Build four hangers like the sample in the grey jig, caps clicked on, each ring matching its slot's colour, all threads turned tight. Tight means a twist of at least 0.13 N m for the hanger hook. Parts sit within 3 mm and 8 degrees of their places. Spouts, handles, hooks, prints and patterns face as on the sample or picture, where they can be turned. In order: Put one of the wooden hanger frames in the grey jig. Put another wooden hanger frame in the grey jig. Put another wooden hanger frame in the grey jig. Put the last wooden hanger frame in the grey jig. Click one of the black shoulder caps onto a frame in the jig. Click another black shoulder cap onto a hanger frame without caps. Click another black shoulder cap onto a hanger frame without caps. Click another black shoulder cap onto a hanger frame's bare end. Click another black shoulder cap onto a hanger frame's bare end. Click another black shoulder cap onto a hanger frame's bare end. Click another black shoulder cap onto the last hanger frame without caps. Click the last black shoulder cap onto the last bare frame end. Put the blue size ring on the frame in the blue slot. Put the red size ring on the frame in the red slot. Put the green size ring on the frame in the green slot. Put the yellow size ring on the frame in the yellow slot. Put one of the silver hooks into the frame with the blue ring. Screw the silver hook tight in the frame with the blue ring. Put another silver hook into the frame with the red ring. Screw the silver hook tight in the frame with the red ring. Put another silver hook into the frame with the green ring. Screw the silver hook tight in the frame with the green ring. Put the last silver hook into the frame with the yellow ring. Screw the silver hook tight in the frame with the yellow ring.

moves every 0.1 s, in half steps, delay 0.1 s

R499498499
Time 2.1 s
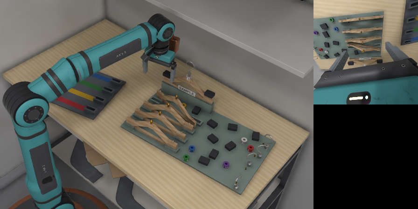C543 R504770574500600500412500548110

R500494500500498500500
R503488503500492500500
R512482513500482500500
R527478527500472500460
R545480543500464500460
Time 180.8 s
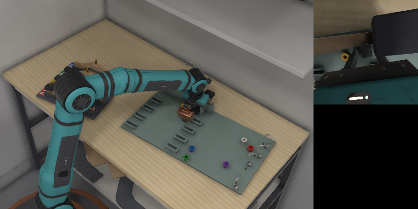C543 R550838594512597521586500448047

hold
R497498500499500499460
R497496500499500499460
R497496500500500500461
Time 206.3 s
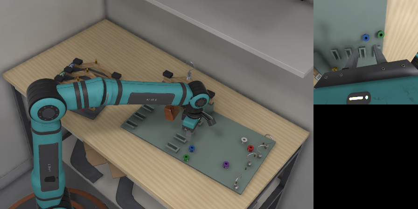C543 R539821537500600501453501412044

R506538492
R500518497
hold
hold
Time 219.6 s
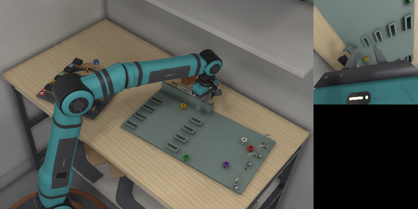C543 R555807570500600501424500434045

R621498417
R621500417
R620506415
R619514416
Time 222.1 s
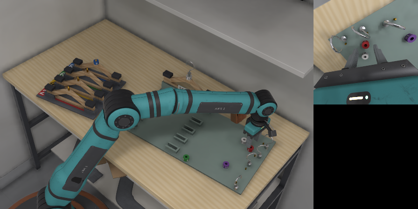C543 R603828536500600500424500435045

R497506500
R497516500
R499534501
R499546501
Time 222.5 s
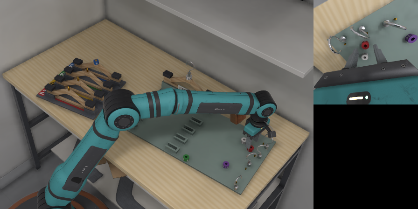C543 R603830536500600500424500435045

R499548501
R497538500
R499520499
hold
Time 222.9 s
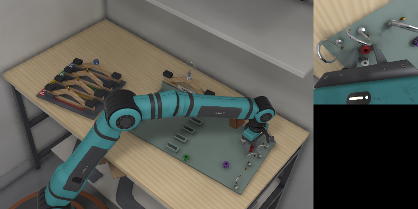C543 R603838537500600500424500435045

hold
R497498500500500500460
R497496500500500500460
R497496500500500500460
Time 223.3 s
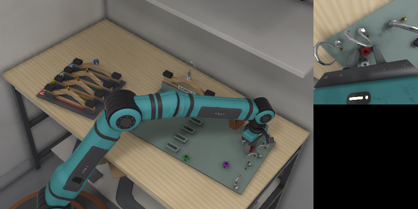C543 R603839537500600500424500435030

hold
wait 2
R497482500
R497462500
R494428500500502500500
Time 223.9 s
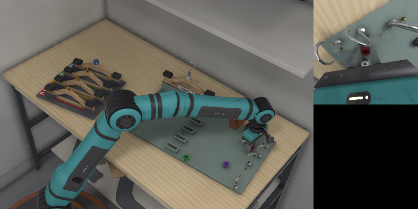C543 R603838537500600500424500435024

R486398502500504500500
R471378507500506500500
R451372515500506500500
R427382523500508500500
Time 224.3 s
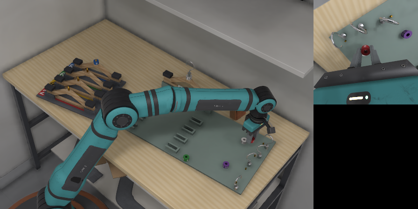C543 R601822537500600500423500436024

R402400529500508500500
R382426537500508500500
R371450542500508500500
R362470544
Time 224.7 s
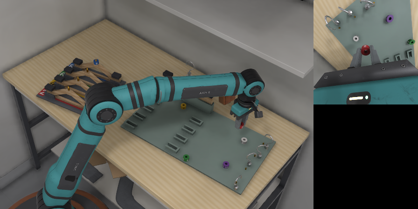C543 R585807543500600500420500440024

R360484546500506500500
R358492546500506500500
R359496547501506501500
R358498546501506501500
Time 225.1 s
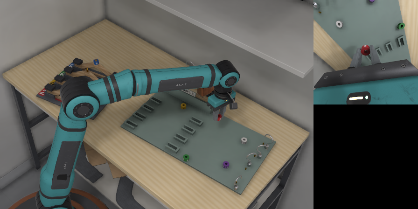C543 R563804551501600500418500443024

R359496544501506501500
R358496546500506500500
R358496546500506500500
R358498546501506501500
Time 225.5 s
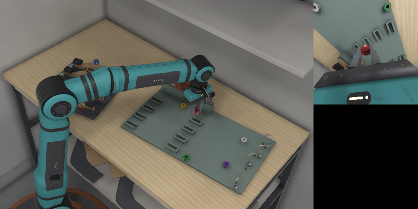C543 R540804558500600500416500446024

R358498546501506501500
R359498544501506501500
R359496547501506501500
R359496547501506501500
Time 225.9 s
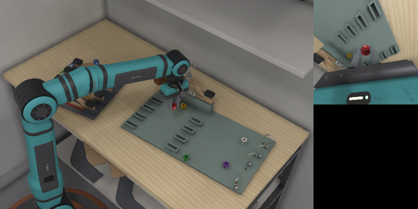C543 R517804566500600500414500449024

R359496547501506501500
R358498546503506500500
R358498546501506499500
R358498546500506500500
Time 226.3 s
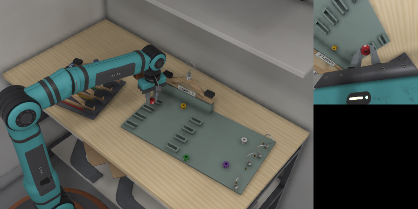C543 R494804574500600500412500452024

R360496546501506501500
R360496546501506501500
R360496546501506501500
R359498547501506501500
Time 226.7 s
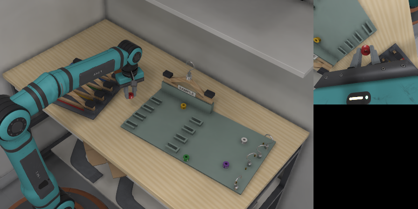C543 R472804582501600500411501455024

R359498547501506501500
R359498547501506501500
R359496547501506501500
R360498546
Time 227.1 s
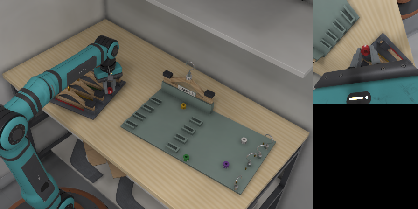C543 R449804590501600500409501458024

R359498547501506501500
R359498547501506501500
R359496547501506501500
R365496545500506503500
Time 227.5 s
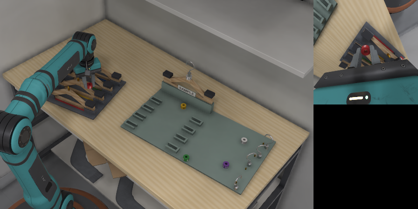C543 R426804598501600500408501461024

R373496542
R398496533500504503500
R425498525501504501500
R457498515
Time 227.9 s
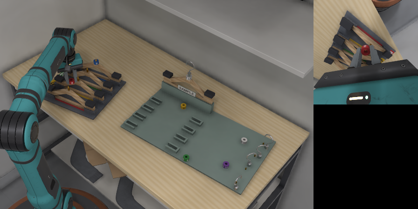C543 R406804604501600499407501463024

hold
hold
hold
hold
hold
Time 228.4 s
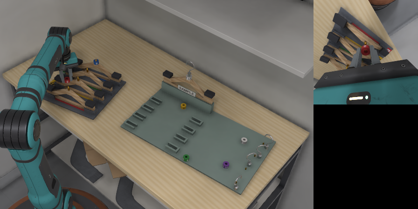C543 R403804606500600500407500464024

hold
hold
R503498497
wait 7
R500514497
R499528496
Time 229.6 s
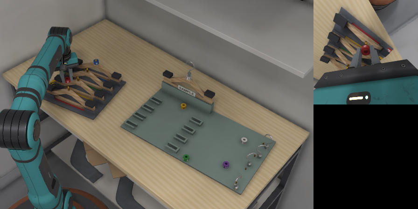C543 R403804606500600500407500464024

R499540496
R499542499
R499540499
R500536497
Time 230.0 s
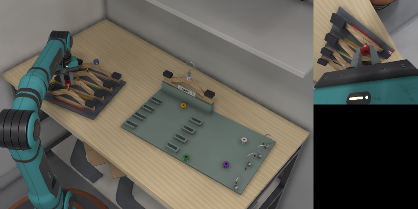C543 R403810606500600500407500464024

R500532497
R500530497
hold
R499510499
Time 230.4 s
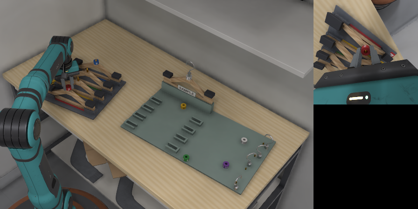C543 R403816606500600500407500464024

hold
hold
hold
R501500499500500500518
hold
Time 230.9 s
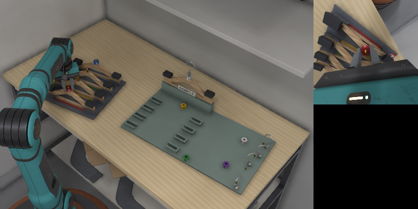C543 R403817606500600500407500464024

hold
R499498499
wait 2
R500482497
R500468497
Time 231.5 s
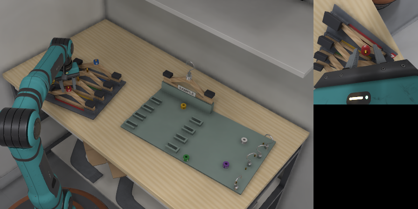C543 R403818606500600500407500464042

R504456496
R512452492
R535458476
R563466459
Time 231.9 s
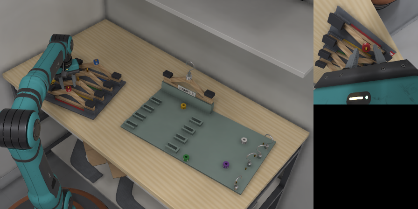C543 R404812605500600500407500464042

R589478441
R607486430
R615490425
R620494424
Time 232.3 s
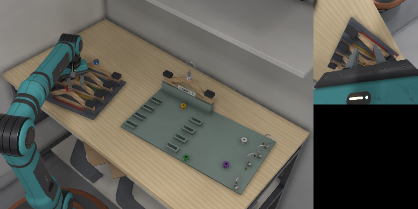C543 R416808598500600500407500464042

R621498422
R623498421
R623498421
R623498421
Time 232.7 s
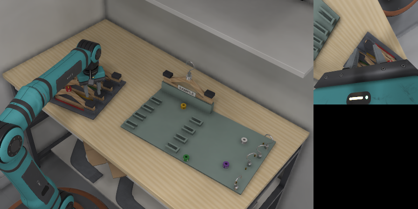C543 R436807585500600501407500464042

R623500421
R623500421
R624500422
R624498422
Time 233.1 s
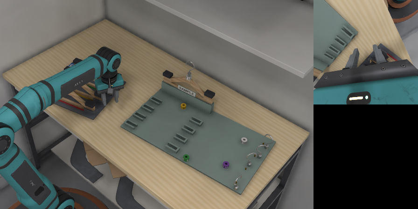C543 R456807573499600501407500464042

R624498422
R623498421
R623500421
R623500421
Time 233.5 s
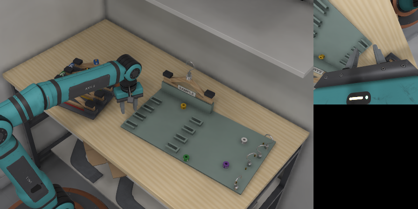C543 R476807560500600501407500464042

R624500422
R623500421
R623500421
R623502421
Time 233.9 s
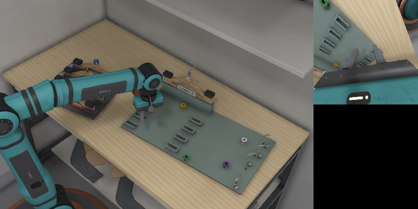C543 R496807548500600501407500464042

R623508421
R621518422
R617536426
R608556432
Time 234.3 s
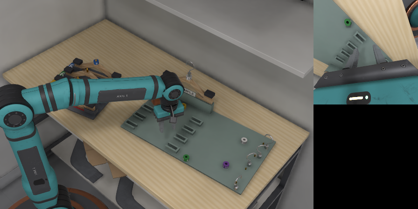C543 R515808535500600501407500464042

R589578443
R564592458
R538586473
R518566487
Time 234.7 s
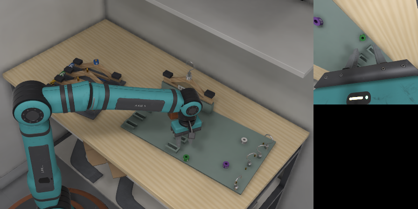C543 R531819525500600501407500464042

R506538495
hold
hold
hold
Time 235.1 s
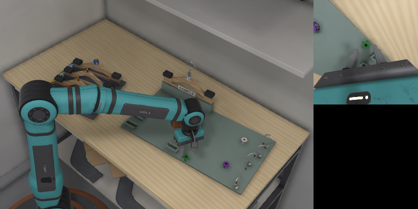C543 R534828523500600500407500464042

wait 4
R497496500
hold
hold
R497506500
R497518500
R497536500
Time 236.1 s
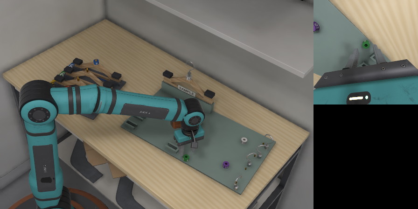C543 R534829523500600500407500464042

R497548500
R496548498
R496538498
R497520500
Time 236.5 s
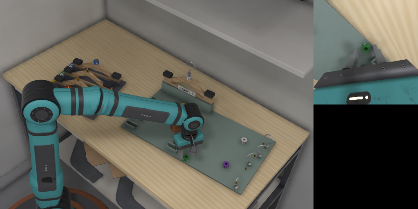C543 R534836523500600500407500464042

R497508500
hold
hold
R497498500500500500460
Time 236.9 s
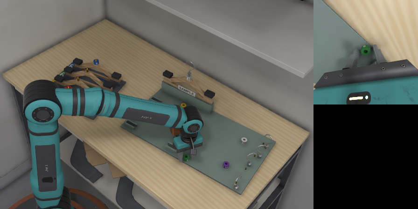C543 R533839524500600500407500464042

R497498500500500500460
R497498500500500500460
hold
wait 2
R499482499
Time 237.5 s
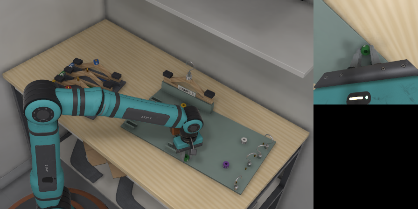C543 R533839524500600500407500464024

R499464499
R496430501
R490400507500502500500
R478380520
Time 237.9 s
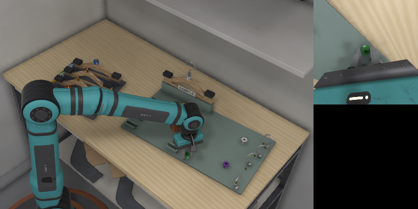C543 R533832524500600500407500464024

R463374534500504500500
R445384553500504500500
R429400567500504500500
R415428582500504500500
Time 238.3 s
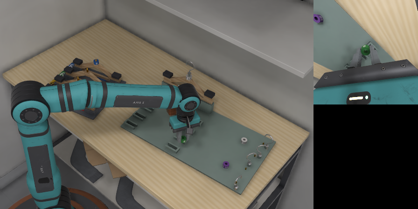C543 R527813530500600500406500466024

R405448592500504500500
R400470599501504501500
R396484600501504501500
R396494603
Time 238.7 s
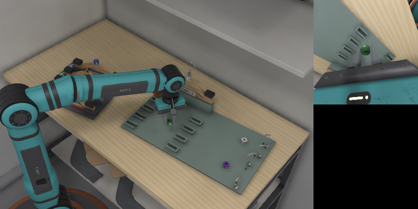C543 R513805545500600499405500468024

R395498604501504501500
R395500604
R395500604
R393500603503502500500
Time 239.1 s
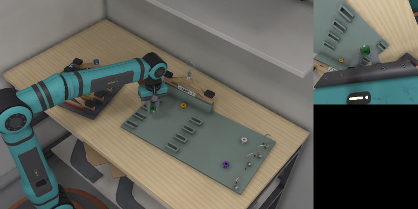C543 R496804562500600499405500470024

R393500603503504500500
R395500601
R396500603501504501500
R396500603
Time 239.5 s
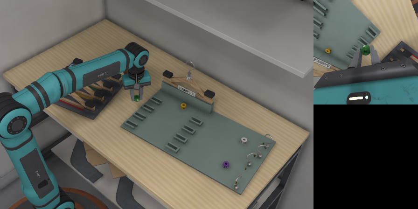C543 R479804579501600500404501472024

R395500604501504501500
R395500604
R395500604501504501500
R396500603
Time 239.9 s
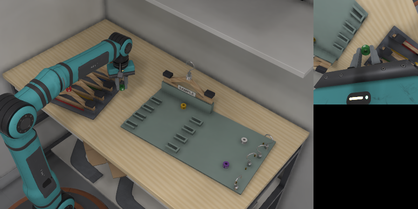C543 R462804596501600500404501474024

R396500603501504501500
R397500604
R395500604501504501500
R395500604
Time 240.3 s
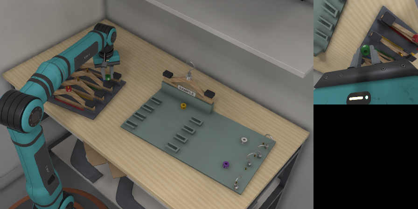C543 R446804613501600500403501476024

R396500603501504501500
R399500600
R406500593
R426502576501502501500
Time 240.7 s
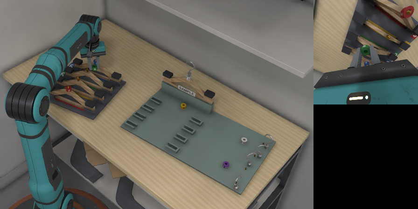C543 R429804630501600500403500477024

R446500554
R469500531
hold
hold
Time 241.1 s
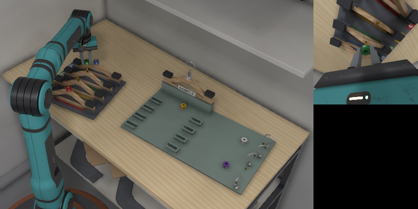C543 R421804639500600500402500478024

hold
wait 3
R503498497
hold
R503498497
